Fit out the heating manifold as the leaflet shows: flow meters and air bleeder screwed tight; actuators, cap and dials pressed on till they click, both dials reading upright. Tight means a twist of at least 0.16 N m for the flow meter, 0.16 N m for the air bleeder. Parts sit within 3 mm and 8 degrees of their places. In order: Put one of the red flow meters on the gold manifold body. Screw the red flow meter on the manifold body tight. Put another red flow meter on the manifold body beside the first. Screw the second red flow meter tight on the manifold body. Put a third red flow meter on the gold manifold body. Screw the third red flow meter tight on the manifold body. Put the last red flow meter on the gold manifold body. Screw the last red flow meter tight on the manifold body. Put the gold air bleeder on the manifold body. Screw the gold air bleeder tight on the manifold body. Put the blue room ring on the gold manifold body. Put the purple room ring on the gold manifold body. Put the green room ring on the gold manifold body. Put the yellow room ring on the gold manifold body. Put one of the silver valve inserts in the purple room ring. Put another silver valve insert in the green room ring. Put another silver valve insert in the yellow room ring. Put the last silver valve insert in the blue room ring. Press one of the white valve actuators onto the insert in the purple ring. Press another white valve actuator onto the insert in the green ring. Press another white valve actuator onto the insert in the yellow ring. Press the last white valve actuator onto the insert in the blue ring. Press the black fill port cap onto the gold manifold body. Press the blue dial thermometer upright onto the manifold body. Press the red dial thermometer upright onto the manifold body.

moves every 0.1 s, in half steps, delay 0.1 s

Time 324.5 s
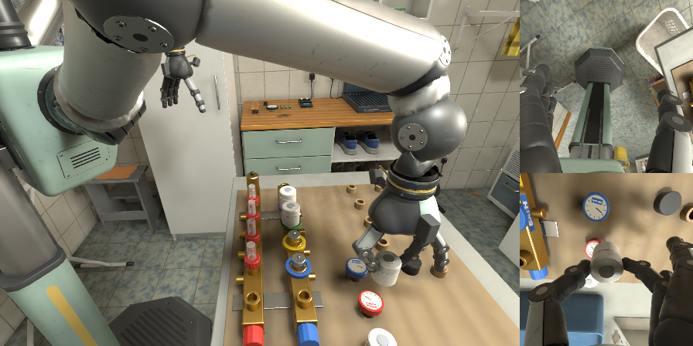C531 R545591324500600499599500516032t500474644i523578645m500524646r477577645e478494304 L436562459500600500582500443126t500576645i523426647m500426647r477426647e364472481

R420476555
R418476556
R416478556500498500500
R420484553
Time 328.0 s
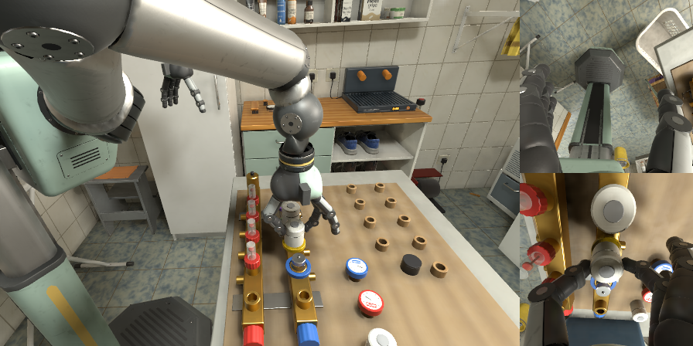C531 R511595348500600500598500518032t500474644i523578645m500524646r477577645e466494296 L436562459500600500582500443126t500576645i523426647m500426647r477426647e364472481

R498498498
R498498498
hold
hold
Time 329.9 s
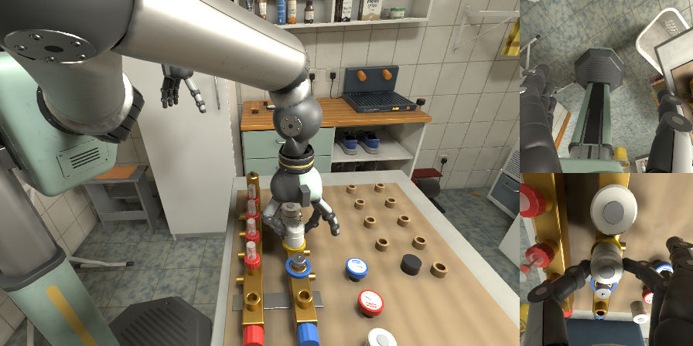C531 R511595348500600500598500518032t500474643i523578645m500524645r477577645e467494296 L436562459500600500582500443126t500576645i523426647m500426647r477426647e365472481

hold
hold
hold
Rt500521493m500469488
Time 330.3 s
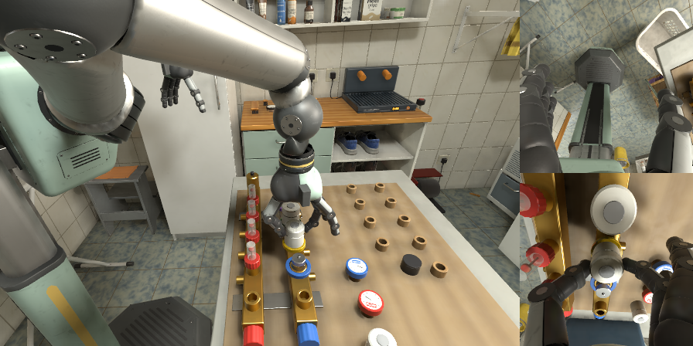C531 R511595348500600500598500518033t500474644i523578645m500525645r477577645e467494296 L436562459500600500582500443126t500576645i523426647m500426647r477426647e364472481

Rt500507498m500489497
Rt500499500m500500501
Rm500501500
hold
Rt500500499m500500499
Rt500498500i500502499m500502500r500502499
Rt500494500i500509495m500505500r500509496
Rt500493501i500515491m500505501r500513493
Rt500495501i500516490r500517490
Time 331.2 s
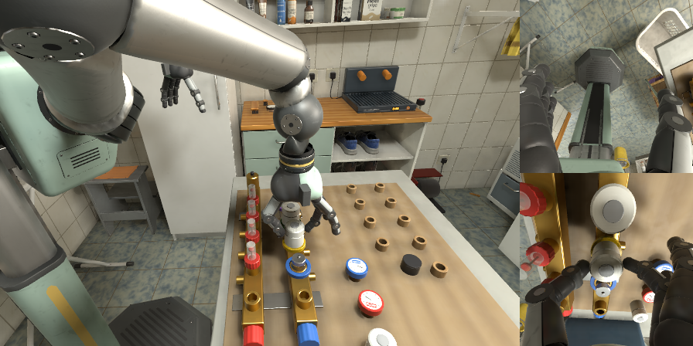C531 R512595348500600500598500518041t500470644i523580644m500529646r477580644e466494296 L436562459500600500582500443126t500576645i523426647m500426647r477426647e364472481

Ri500515490r500515490
Ri500511492m500501500r500512492
R496496501
R496492501i500504497m500501500r500503497
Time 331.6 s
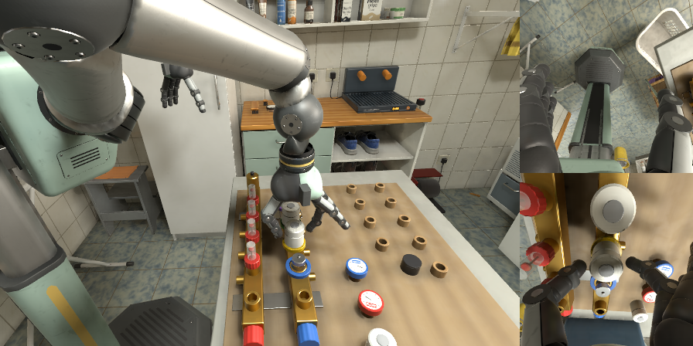C531 R511595348500600500598500518049t500465645i523600632m500532647r477601631e466494296 L436562459500600500582500443126t500576645i523426647m500426647r477426647e364472481

R498488498r500502498
R496482499
R498474498500496500500r500503498
R513460495498478500500r500504497
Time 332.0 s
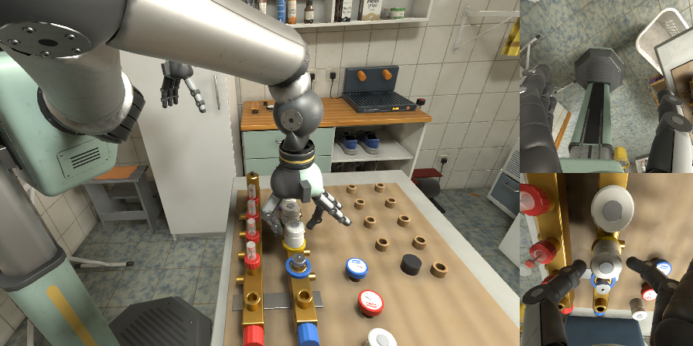C531 R511593348500600500598500518050t500465645i523603629m500533647r477600632e466493296 L436562459500600500582500443126t500576645i523426647m500426647r477426647e364472481

R528450489498458500500r500502498
R546448485500442500500
R558454483500434498500
R561466482500434498500r500502498
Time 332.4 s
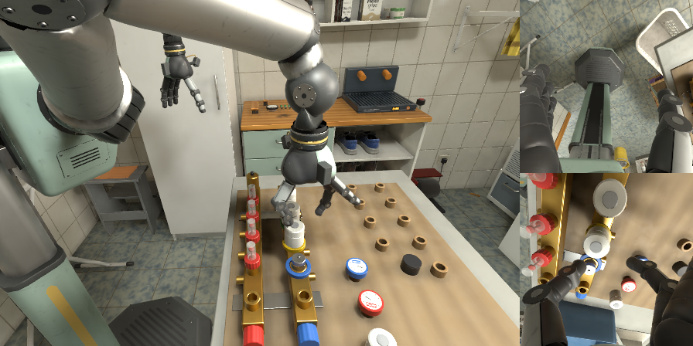C531 R518583346500600500589500545050t500465645i523603629m500533647r477601630e465489298 L436562459500600500582500443126t500576645i523426647m500426647r477426647e364472481

R553480482500440500500
R538498487500456500500
R523510493500472498500
R509508494500486498500
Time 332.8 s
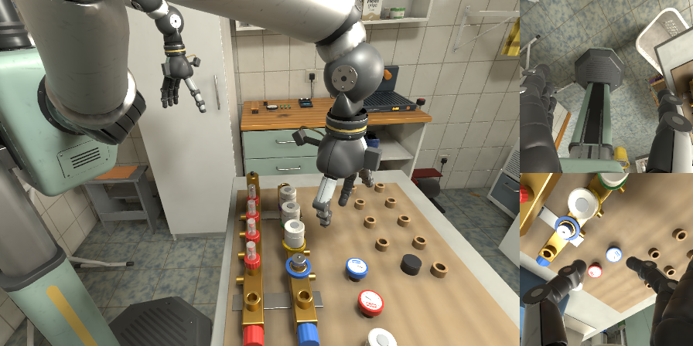C531 R530579343500600500563500578050t500465645i523603629m500533647r477601631e469486303 L436562459500600500582500443126t500576645i523426647m500426647r477426647e364472481

hold
hold
R496498501
hold
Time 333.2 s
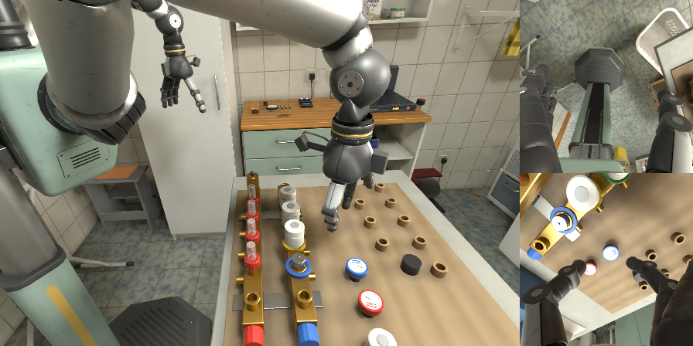C531 R531580342500600500558500582050t500465645i523603629m500533647r477601631e470486304 L436562459500600500582500443126t500576645i523426647m500426647r477426647e364472481

hold
B499502495
B496506481
B492511463
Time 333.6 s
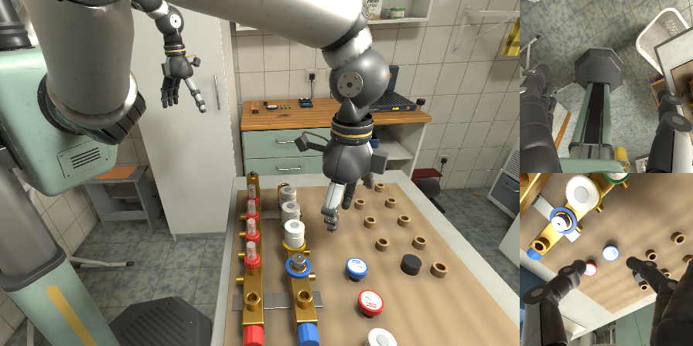C531 R531580342500600500558500581050t500465645i523603629m500533647r477601631e469486303 L436562459500600500582500443126t500576645i523426647m500426647r477426647e364472481

B489515452
B488516450
B490514459
B494508475
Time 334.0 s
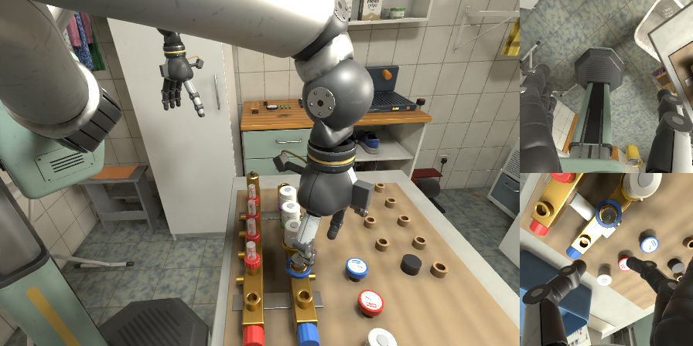C531 R514580318501600500569500572050t500465645i523603629m500533647r477601631e447486288 L438562447500600500573500431126t500576645i523426647m500426647r477426647e371472481

hold
hold
hold
hold
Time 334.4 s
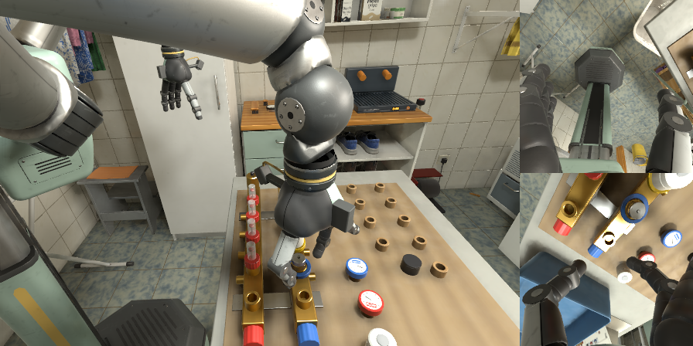C531 R512580315500600500571500570050t500465645i523603629m500533647r477601631e445486287 L439562446500600500571500430126t500576645i523426647m500426647r477426647e372472480

hold
hold
hold
hold
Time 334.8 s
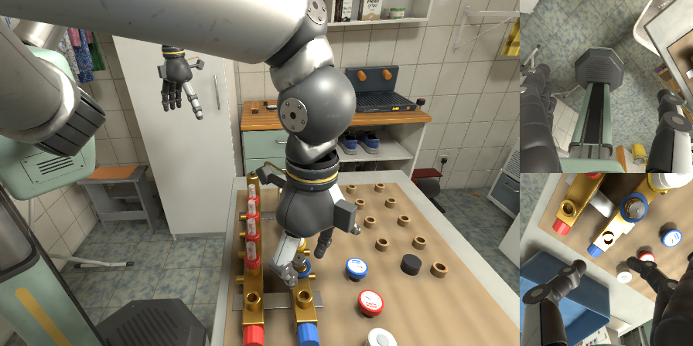C531 R511580314501600500571500570050t500465645i523603629m500533647r477601631e445486287 L438562446500600500571500430126t500576645i523426647m500426647r477426647e372472480

hold
hold
R513502490500508500500
R533508481500518500500
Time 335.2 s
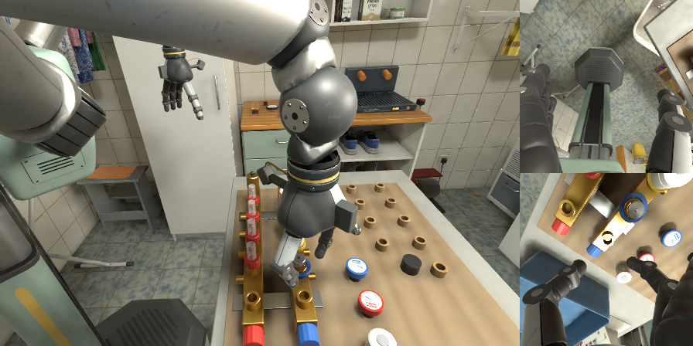C531 R512581314500600500572500570050t500465645i523603629m500533647r477601631e446486288 L439562446500600500571500430126t500576645i523426647m500426647r477426647e372472480

R555522472500530500500
R570536466500538500500
R574544464500542500500
R568548466499542498500
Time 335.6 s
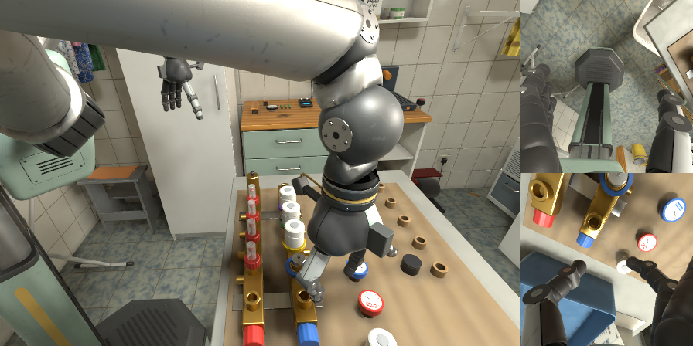C531 R523585309500600500584500554050t500465645i523603629m500533647r477601631e455491289 L439562446500600500571500430126t500576645i523426647m500426647r477426647e372472480

R558548469499540498500
R546546476499534498500
R530542485499524498500
R516534491499514498500
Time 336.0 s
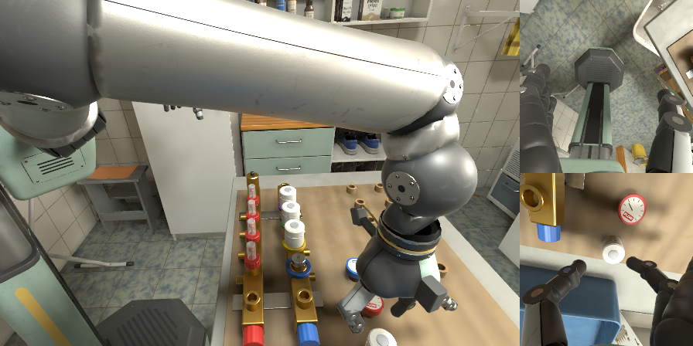C531 R537596302499600500596500527050t500465645i523603629m500533647r477601631e467502292 L439562446500600500571500430126t500576645i523426647m500426647r477426647e372472481

R505518496
hold
hold
hold
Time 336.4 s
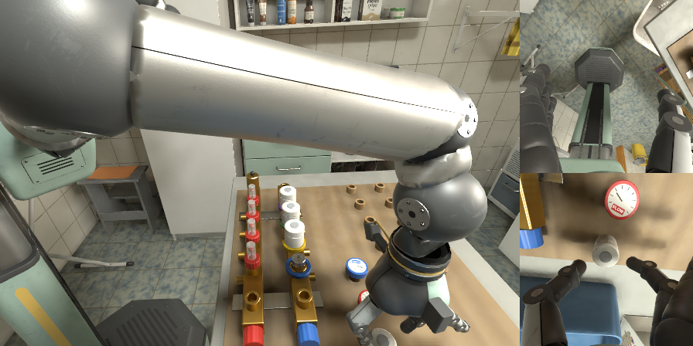C531 R540601301500600500598500521050t500465645i523603629m500533647r477601631e469505292 L439562446500600500571500430126t500576645i523426647m500426647r477426647e372472481

hold
R497514499
R497528499
R497532499
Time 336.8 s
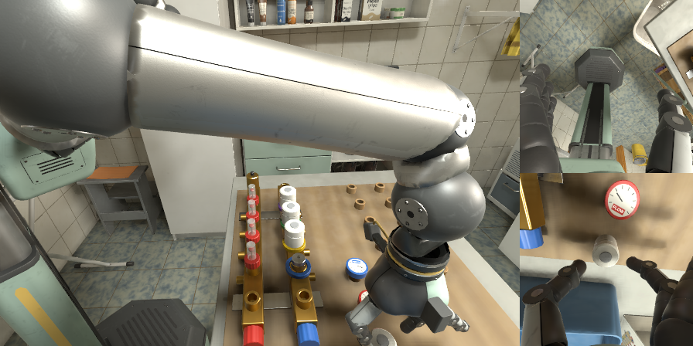C531 R540602301500600500598500521050t500465645i523603629m500533647r477601631e469506292 L439562446500600500571500430126t500576645i523426647m500426647r477426647e372472480

R496528500
R496522500
R496514502
R496506500
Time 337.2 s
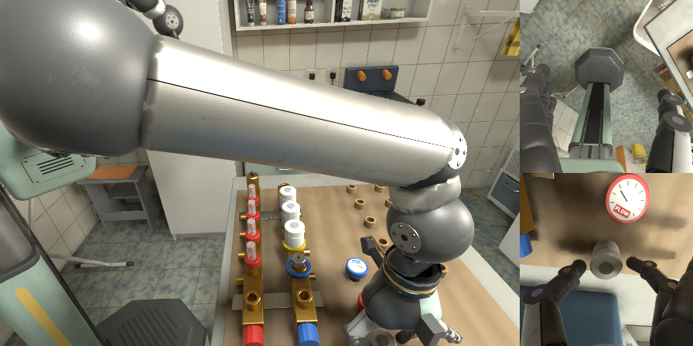C531 R540609301500600500598500521050t500465645i523603629m500533647r477601631e470509292 L439562446500600500571500430126t500576645i523426647m500426647r477426647e372472480

hold
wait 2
Rt500503500m500496500r500502498
Rt500507500m500495500
Rt500505500m500495500
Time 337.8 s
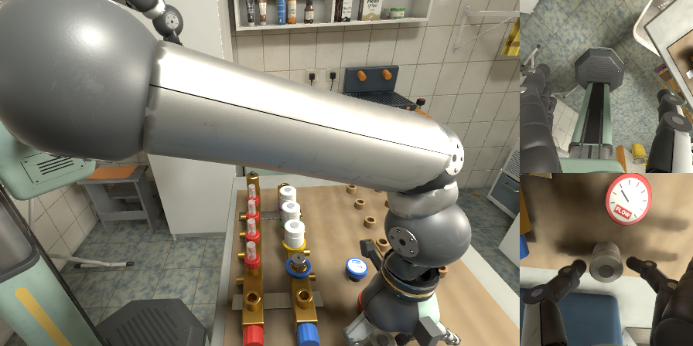C531 R540610301500600500598500521047t500466645i523603629m500531647r477600631e470509292 L439562446500600500571500430126t500576645i523426647m500426647r477426647e372472480

Rt500505500m500495500
Rt500505500m500495500
Rt500502500m500499500
Rt500510497i500499501m500484495r500501499
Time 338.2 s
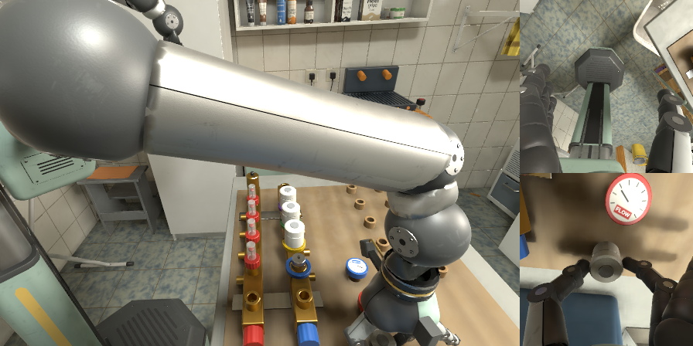C531 R540610301500600500598500521037t500472645i523603629m500526647r477600632e470509292 L439562446500600500571500430126t500576645i523426647m500426647r477426647e372472480

Rt500520493i500496504m500469487r500498501
Rt500527489i500492506m500461481r500495504
Rt500525490i500493506m500464483r500494505
R496494500i500494505r500496503
R496490500t500524492i500493505m500466485r500497502
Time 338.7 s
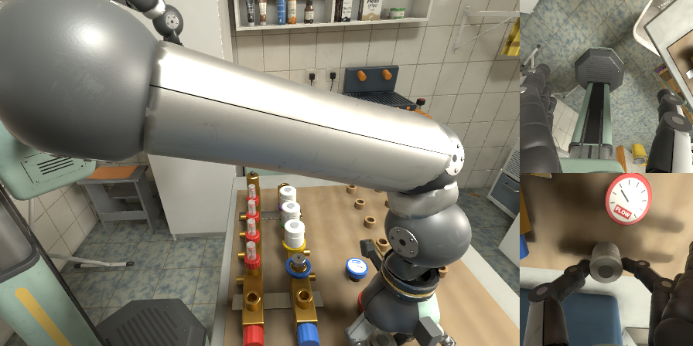C531 R540610301500600500598500521032t500474644i523596635m500524646r477593637e470509292 L439562446500600500571500430126t500576645i523426647m500426647r477426647e372472480

R498484501t500523492i500494504r500497502
R498480501m500467485r500497502
R490468507500502500500t500522492i500496503m500467486r500497502
R476450521500504500500i500495503m500468486
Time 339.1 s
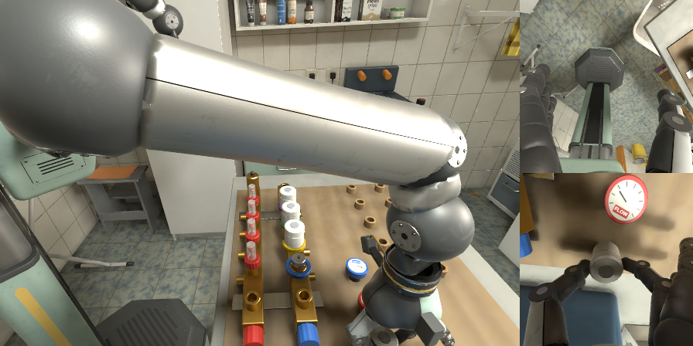C531 R540608301500600500598500521033t500474644i523589640m500524646r477589640e470508292 L439562446500600500571500430126t500576645i523426647m500426647r477426647e372472480

R464440537500506500500t500521493i500496502
R453440548500508500500i500499500m500469487e472462495
R446444558500510500500i500499500e470450502
R443450561500510500500i500497502e470456502
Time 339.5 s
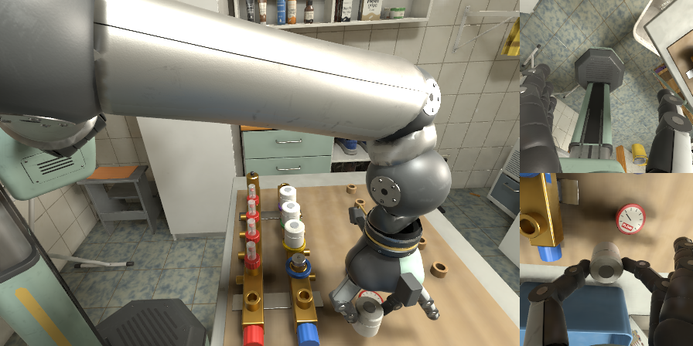C531 R533597308500600500599500517033t500474644i523585642m500524646r477588641e464501290 L439562446500600500571500430126t500576645i523426647m500426647r477426647e372472481

R442456562501510502500e473468498
R442462564503510501500e474464505
R443468561503508501500e479468507
R446478558501508502500i500501499e487486501
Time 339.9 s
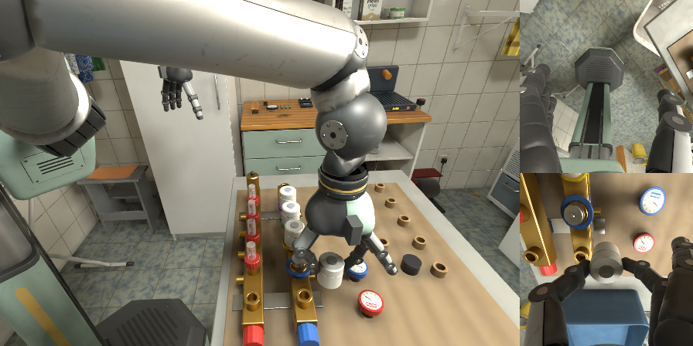C531 R522587322501600500600499509033t500474644i523582644m500524646r477587641e457492291 L439562446500600500571500430126t500576645i523426647m500426647r477426647e372472480

R457490547500508500500
R470506530
R482512519t500520493i500498501m500470487
R492506508503502501500
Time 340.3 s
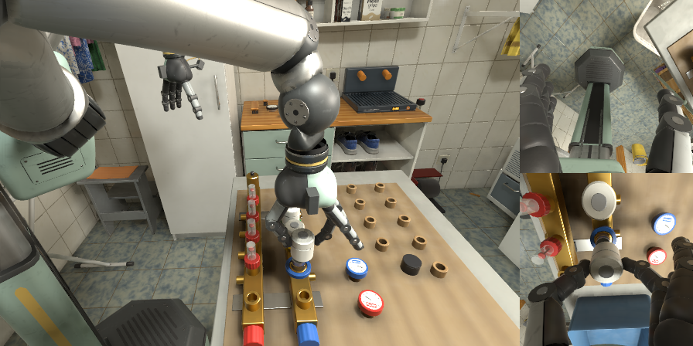C531 R512586332501600499600499504033t500474644i523583643m500524646r477587641e455490290 L439562446500600500571500430126t500576645i523426647m500426647r477426647e372472480

hold
hold
hold
R496500500
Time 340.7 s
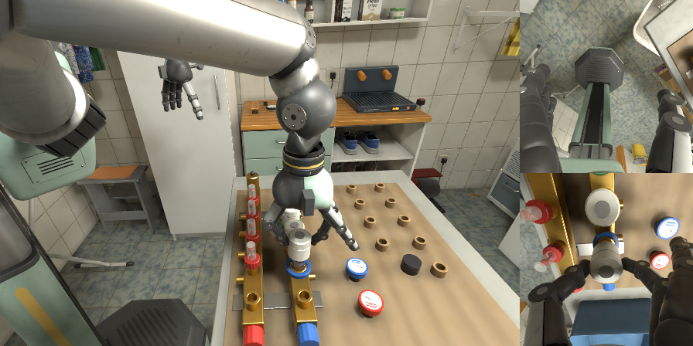C531 R512587333500600500600500503033t500474644i523581644m500524646r477587641e455491290 L439562446500600500571500430126t500576645i523426647m500426647r477426647e372472480

R497504499
R497508499
R497510499
R497510499
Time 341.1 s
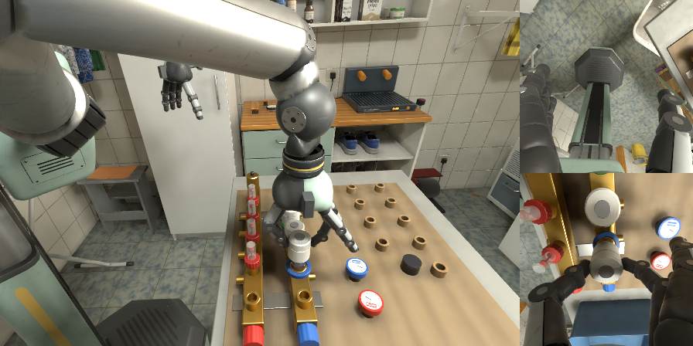C531 R512588333500600500600500503033t500474644i523581644m500524646r477587641e456492290 L439562446500600500571500430126t500576645i523426647m500426647r477426647e372472480

R497508499
R496506502
R496506502
R497508499
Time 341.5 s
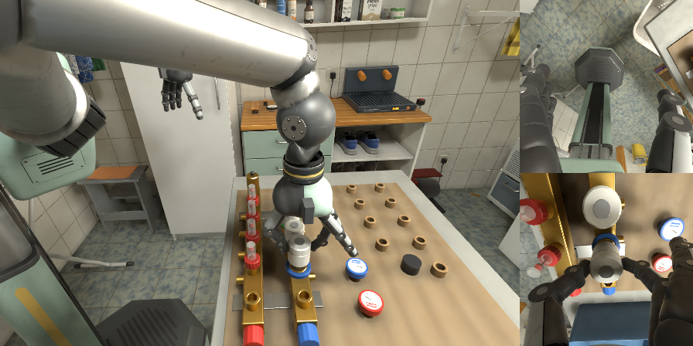C531 R512590333500600500600500503033t500474644i523581644m500524646r477587641e456492290 L439562446500600500571500430126t500576645i523426647m500426647r477426647e372472480

R497508499
R496506500
R496506500
R497508499
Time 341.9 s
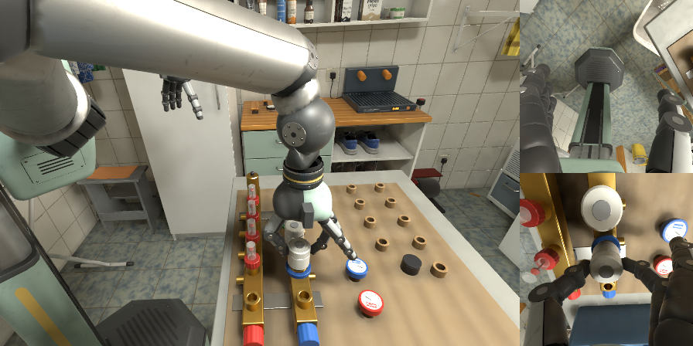C531 R512593333500600500600500503033t500474644i523581644m500524646r477587641e457493289 L439562446500600500571500430126t500576645i523426647m500426647r477426647e372472480

R497508499
R498508501
R496506502
R496504500
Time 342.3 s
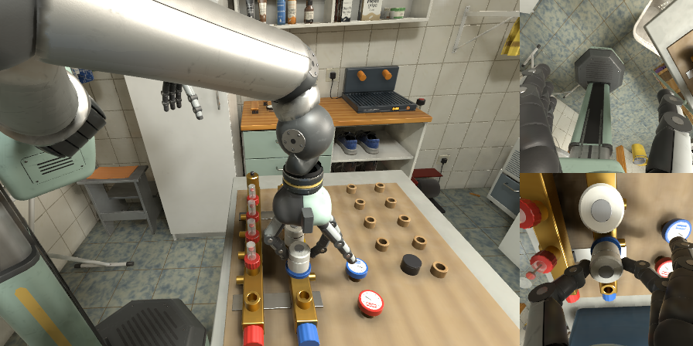C531 R512595333500600500600500503033t500474644i523581644m500524646r477587641e458494289 L439562446500600500571500430126t500576645i523426647m500426647r477426647e372472480

R497498499
hold
hold
hold
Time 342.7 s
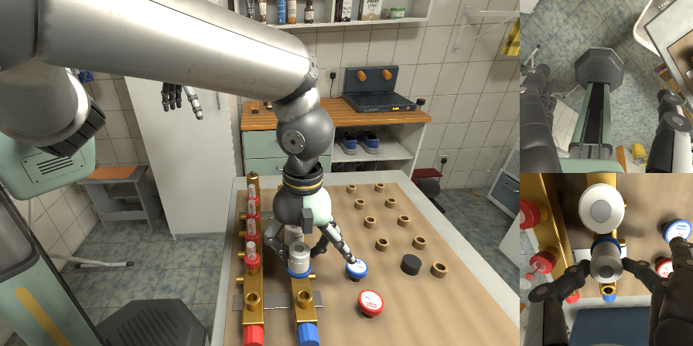C531 R512595333500600500600500503033t500474644i523581644m500524646r477587641e458494289 L439562446500600500571500430126t500576645i523426647m500426647r477426647e372472480

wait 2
R496504500t500521493m500469487
R496512500
R496518500
R497522499
R497524499
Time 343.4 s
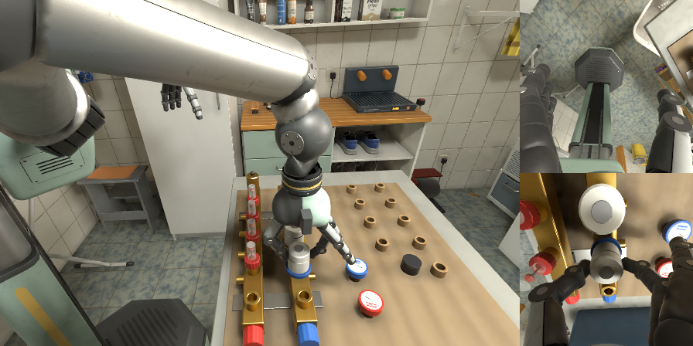C531 R512595333501600501600499503032t500474644i523581644m500524646r477587641e458495289 L438562446500600500571500430126t500576645i523426647m500426647r477426647e372472480

R497526499t500522492m500467486
R497524499498498501500t500523492m500466485
R497520499t500524491m500464484
R497510499t500525490m500462482
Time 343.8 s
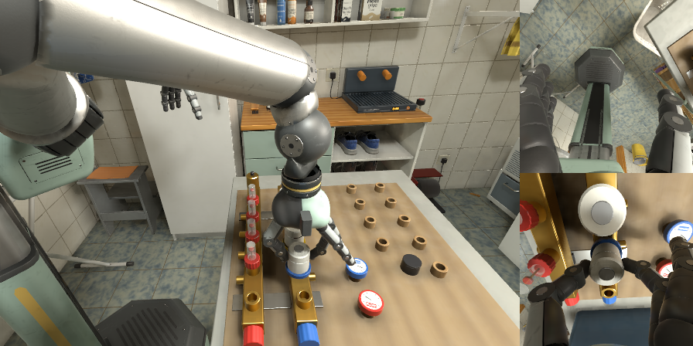C531 R512596333501600500600499503032t500474644i523581644m500524645r477587641e459495289 L438562446500600500571500430126t500576645i523426647m500426647r477426647e372472480

R497500499t500526490m500461482
R497494499
R497490499
R497490499
